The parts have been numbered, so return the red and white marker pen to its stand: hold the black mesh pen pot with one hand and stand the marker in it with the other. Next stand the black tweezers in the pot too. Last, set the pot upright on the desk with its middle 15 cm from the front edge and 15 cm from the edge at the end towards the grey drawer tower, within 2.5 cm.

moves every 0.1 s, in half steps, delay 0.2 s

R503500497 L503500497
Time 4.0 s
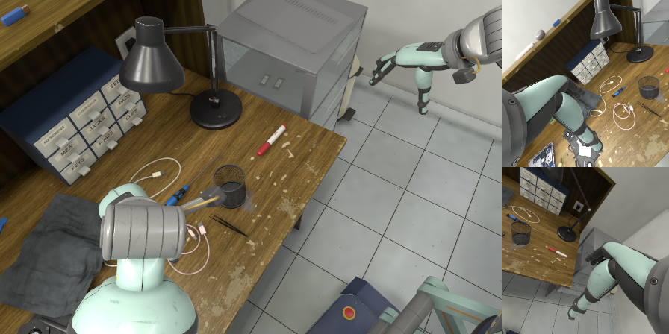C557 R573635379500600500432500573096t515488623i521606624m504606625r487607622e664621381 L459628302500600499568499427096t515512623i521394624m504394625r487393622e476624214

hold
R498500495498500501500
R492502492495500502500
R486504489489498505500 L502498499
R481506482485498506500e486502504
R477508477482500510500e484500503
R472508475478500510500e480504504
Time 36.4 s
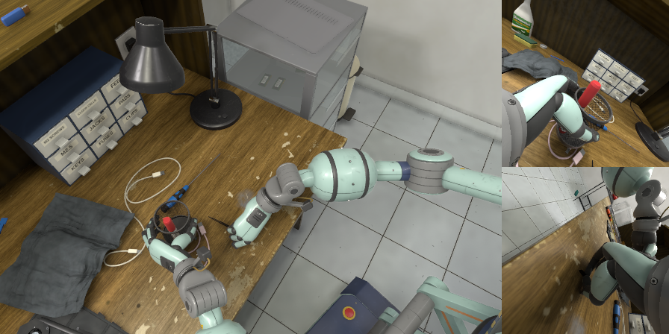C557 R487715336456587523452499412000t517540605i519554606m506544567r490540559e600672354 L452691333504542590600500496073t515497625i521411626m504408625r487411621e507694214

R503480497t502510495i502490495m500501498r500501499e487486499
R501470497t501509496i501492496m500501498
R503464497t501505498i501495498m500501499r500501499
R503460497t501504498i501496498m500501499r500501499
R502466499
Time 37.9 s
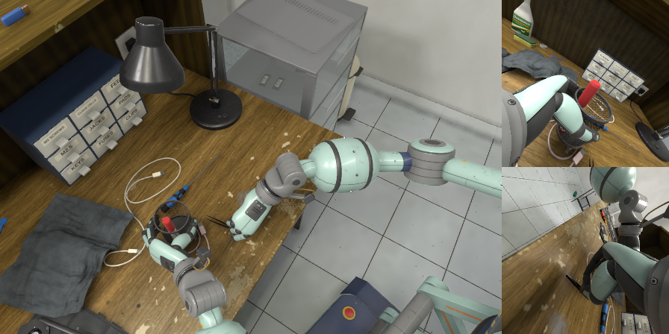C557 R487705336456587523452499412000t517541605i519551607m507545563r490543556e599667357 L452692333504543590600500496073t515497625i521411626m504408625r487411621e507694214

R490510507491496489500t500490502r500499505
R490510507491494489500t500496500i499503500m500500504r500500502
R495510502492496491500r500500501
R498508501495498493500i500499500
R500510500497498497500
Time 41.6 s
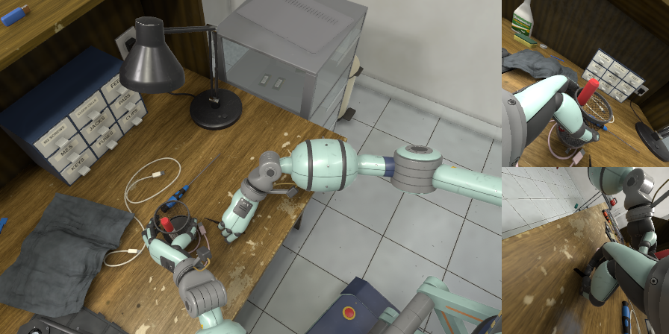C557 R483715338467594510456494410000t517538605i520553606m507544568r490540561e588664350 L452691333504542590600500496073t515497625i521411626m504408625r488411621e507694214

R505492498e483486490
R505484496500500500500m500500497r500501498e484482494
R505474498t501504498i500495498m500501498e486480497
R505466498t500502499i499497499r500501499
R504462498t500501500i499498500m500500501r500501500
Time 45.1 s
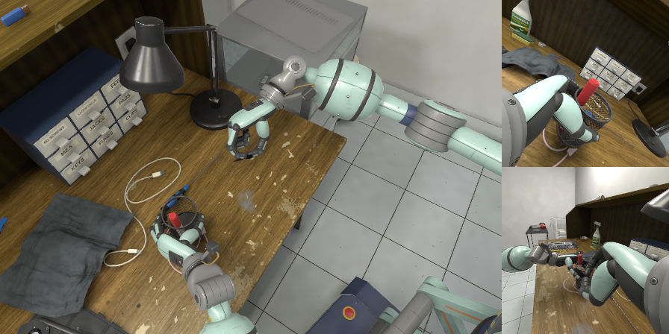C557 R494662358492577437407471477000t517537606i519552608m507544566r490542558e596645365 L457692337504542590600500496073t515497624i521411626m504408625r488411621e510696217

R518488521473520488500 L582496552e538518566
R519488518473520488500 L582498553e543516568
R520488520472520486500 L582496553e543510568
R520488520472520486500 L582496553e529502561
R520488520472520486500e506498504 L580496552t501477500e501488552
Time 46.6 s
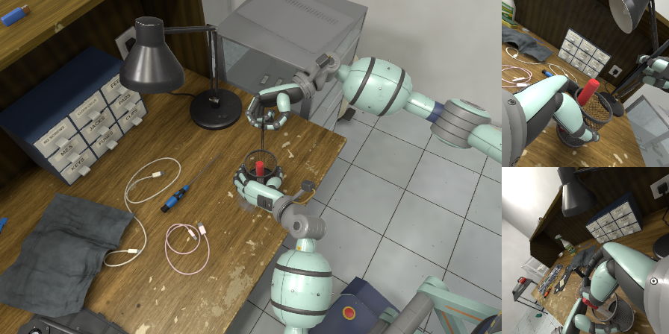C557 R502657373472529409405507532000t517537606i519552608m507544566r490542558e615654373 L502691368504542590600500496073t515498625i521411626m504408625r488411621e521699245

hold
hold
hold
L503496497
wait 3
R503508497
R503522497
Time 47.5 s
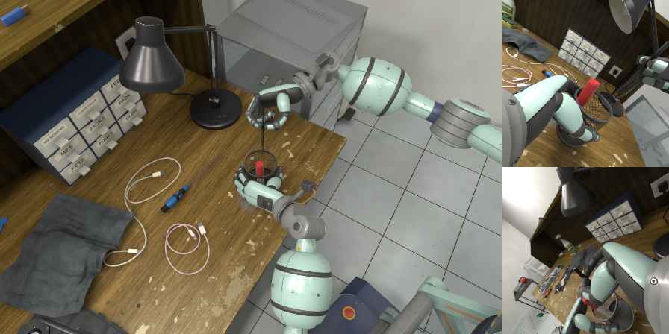C557 R502657373472529408405508531000t517537606i519552608m507544566r490542558e614654373 L502691368504542590600500496073t515498625i521411626m504408625r488411621e521699245

R504540498 Lt502477499
R504552500499502503500
R504558498
R503554497
R503544497
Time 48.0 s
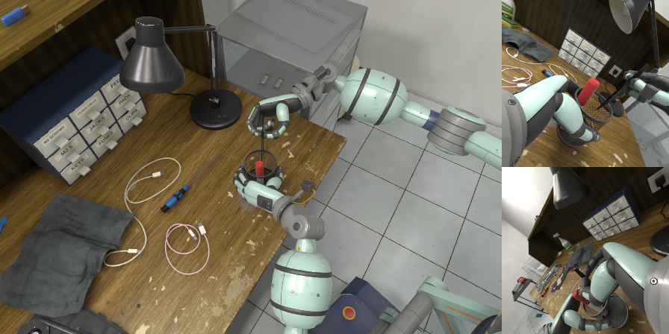C557 R502667373471528408405507532000t517537606i519552608m507544566r490542558e614658371 L502691368504542590600500496073t516497625i521411626m504408625r488411621e521699245

R504536498
R505522498
R505512496
hold
hold
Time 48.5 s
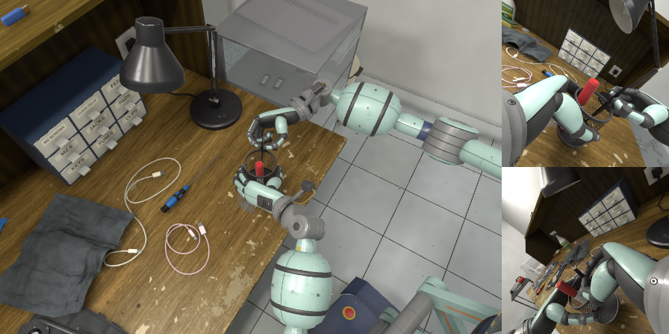C557 R502678374471528408405507532000t517537606i519552608m507544566r490542558e612663368 L502691368504542590600500496073t516497625i521411626m504408625r488411622e521699245

hold
Lt500477499m500507499
hold
R505496498
hold
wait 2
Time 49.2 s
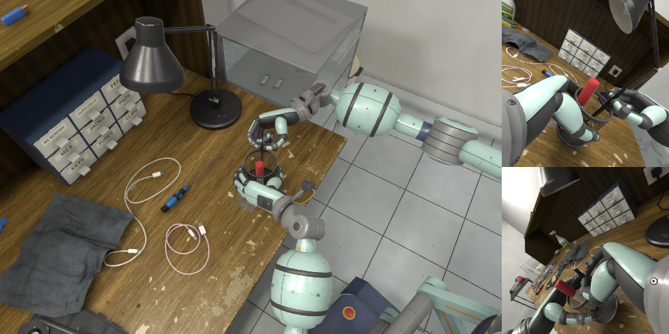C557 R502678374471528408405507532000t517537606i519552608m507544566r490542558e611663368 L502691368504542590600500496073t516497625i521411626m504409625r488411621e521699245

R505496496500500500500t500501500i501498499
Rt500501500i500499500
Rt500499500i500501500 Lt499477499
hold
Rt500499499i500501499
Rt501499500i500501500
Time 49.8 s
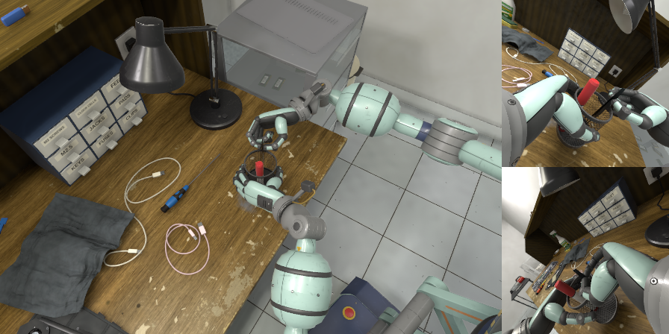C557 R502678374471528408405507532000t517536607i519553608m507544566r490542558e611663368 L502691368504542590600500496073t515497625i521411626m504408625r487411621e521699245

Rt500495500i499506500
Rt500492499i498512500m500500504r500499504
Rt500493500i499510500m500500506r500499505
Rt500497500i499505500m499500506r500499506
Rt500501501m499500504
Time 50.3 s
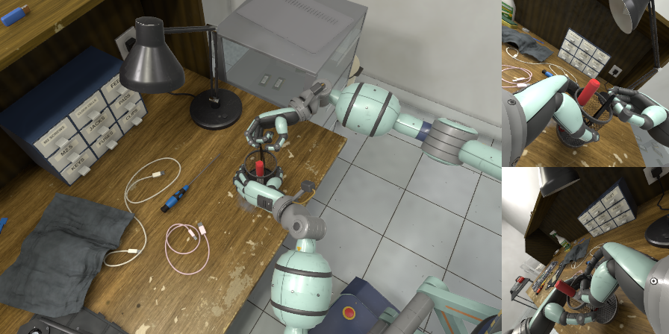C557 R502678374471528408405507532007t517530606i518562608m507544568r490541560e611663368 L502691368504542590600500496073t515497625i521411626m504408625r487411621e521699245

Rm500500503r500500503
Rm500500502
Rr500500501
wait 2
R505490496
R507482501
R511470510500500500500
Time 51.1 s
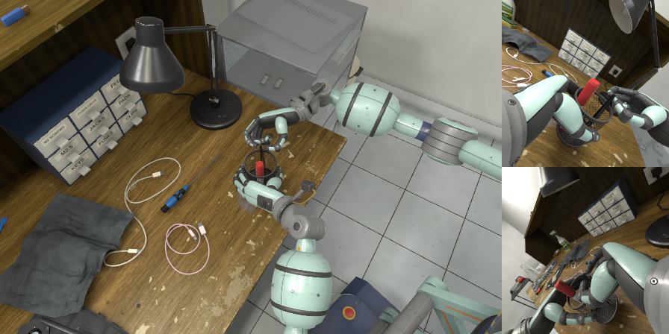C557 R502678374471528408405507532009t517530607i518564608m506543574r490541566e611663368 L502691368504542590600500496073t515497625i521411626m504408625r487411621e521699245

R514460522 L502496499
R518446531 L505496507
R523436538 L510496518
R528424540 L519496533
R530416535498500501500e469430509 L526496550
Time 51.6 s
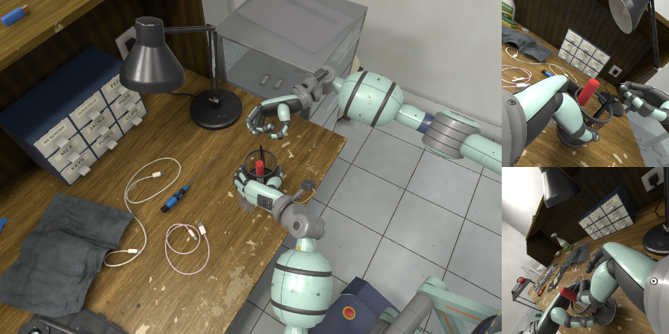C557 R504670380471528408405507531009t517530607i518564608m506543574r490541566e611658370 L503691369504542590600500496073t515497625i521411626m504408625r487411621e521699246

R529406527 L532496569
R529396520 L538496582e530466587
R525400511 L541500583e518452586
R523408507 L535504576e500440579
R521422504 L528510560e496444565
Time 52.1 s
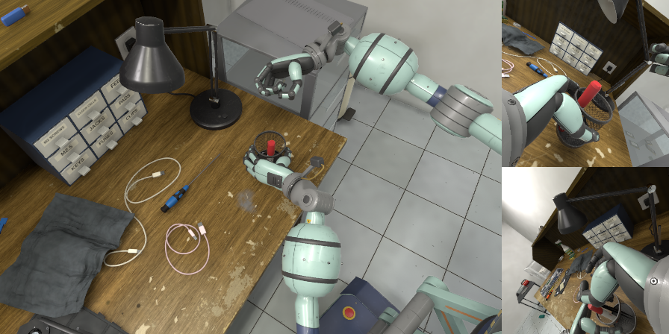C557 R510646390471527408405507531009t517530607i518564608m506543574r490541566e612643375 L510691385504542590600500496073t515497625i521411626m504408625r487411621e528695261

R518440501 L520518541e500456550
R514466496 L512526523e497468532
L506526508e494476520
L500522500e493482514
L501514497e495484513
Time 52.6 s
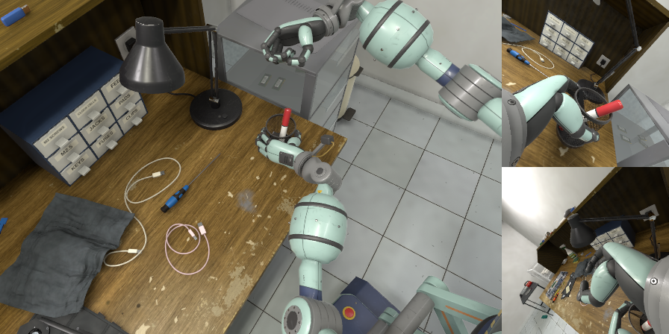C557 R513628394472527408405507531009t517530607i518564608m506543574r490541566e612633376 L516695401504542591600500496073t515497625i521411626m504408625r487411621e528684275

L503510497e496484511
L503502497e497484512
Lt501477499m500507500
hold
hold
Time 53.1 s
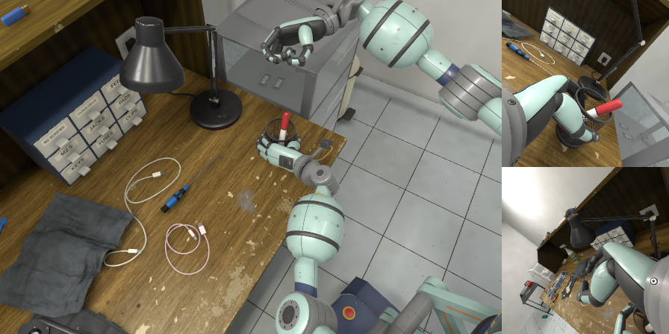C557 R513628394472527408405507531009t517530607i518564608m506543574r490541566e612633376 L516700402504542591600500496073t515497625i521411626m504408625r487411621e525681276

hold
Lt501483500i500509500m500505500
Lt500494500i500503500m500502500r500501500
Lt500501500i500499500m500499500r500499500
hold
L501498497i500499500m500499500r500499500
Lt500500501i500499500m500499500r500498500
Lt500502500i500497500m500497500r500497500
Lt500506500i500492500m500493500r500491500
Lt500509499m500491500r500491500
Lt500510498i500489499m500489500r500489500
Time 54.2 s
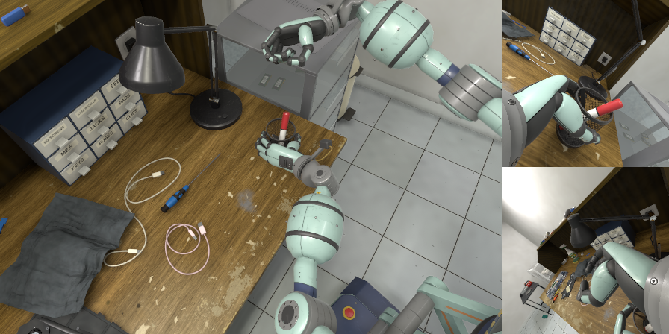C557 R513628394472527408405507531009t517530607i518564608m506543574r490541566e612633376 L516700401504543590600500496080t515501625i521407626m504405625r488408621e525681275

Lm500493500
Lt500503499r500494500
hold
hold
hold
hold
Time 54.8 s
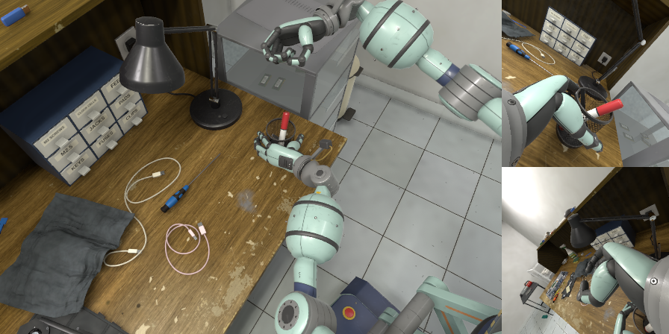C557 R513628394472527408405507531009t517530607i518564608m506543574r490541566e612633376 L516700401504542590600500496096t515512623i521395625m504394625r487393622e525681275

hold
L500494491
L501490482e487492499
L500486470e477494488
L499478457e475502478
L499468442e470508465
L498460431e465508459
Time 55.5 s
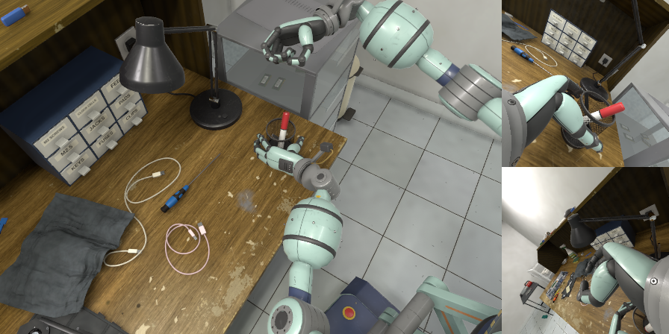C557 R513628394472527408405507531009t517530607i518564608m506543574r490541566e612633376 L516698397504542590600500496096t515512623i521395625m504394625r487393622e521681273

L497448429e462502458
L499440428e462498462
L500438435e467494469
L500444445e473490479
L500452461
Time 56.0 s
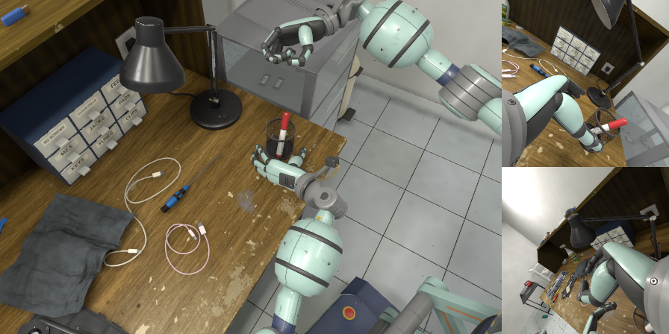C557 R513628394472527408405507531009t517530607i518564608m506543574r490541566e612633376 L515685378504543590600500496096t515512623i521395625m504394625r487393622e511684260

L500466474
L501482487
hold
hold
hold
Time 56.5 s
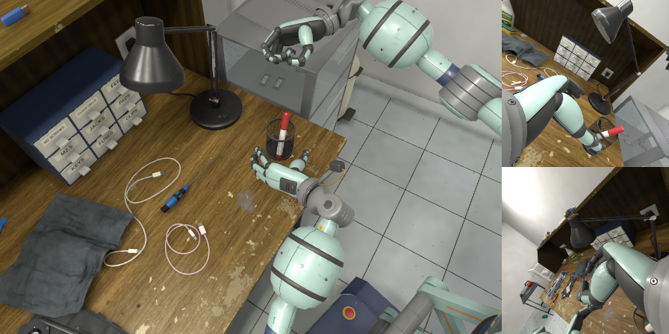C557 R513628393472527408405507531009t517530607i518564608m506543574r490541566e612633376 L515676371504543590600500496096t515512623i521395625m504394625r487393622e506682255

hold
hold
hold
hold
hold
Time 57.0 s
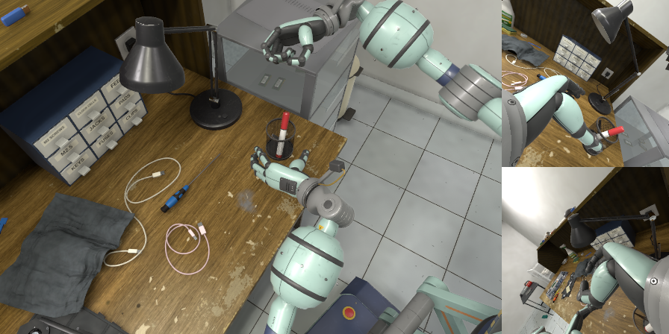C557 R513628394472527408405507531009t517530607i518564608m506543574r490541566e612633376 L515676371504543590600500496096t515512623i521395625m504394625r487393622e506682255

hold
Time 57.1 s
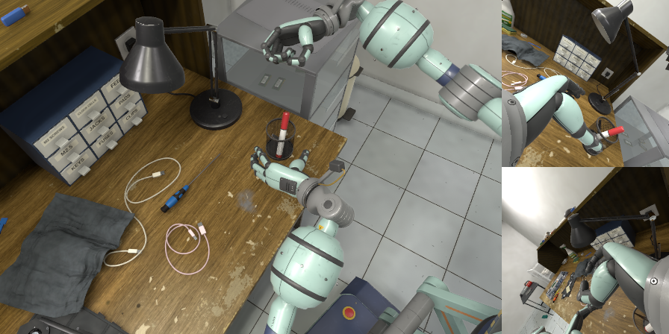C557 R513628394472527408405507531009t517530607i518564608m506543574r490541566e612633376 L515676371504543590600500496096t515512623i521395625m504394625r487393622e506682255

hold
hold
hold
hold
hold
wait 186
done
